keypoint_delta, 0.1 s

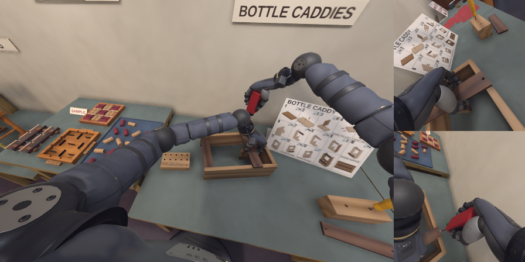R 257 355 494, 0 100 0, -66 0 76, 36, tips 15 21 124, 21 73 125, 4 71 125, -12 69 122, -27 68 109. L 273 538 363, -2 100 -8, -100 -2 -5, 40, tips 15 -19 124, 21 -74 126, 4 -74 126, -13 -74 121, -28 -69 109. Base. Head 20 47. Camera 653, 0 73 68, 100 0 0

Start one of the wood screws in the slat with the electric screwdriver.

R500495500490500511510500489t501535488i499479494m501488495r501495499l500500500 L501501500513500500483499499t502480496i500510498m500507498r501502500l500500500 B500500500
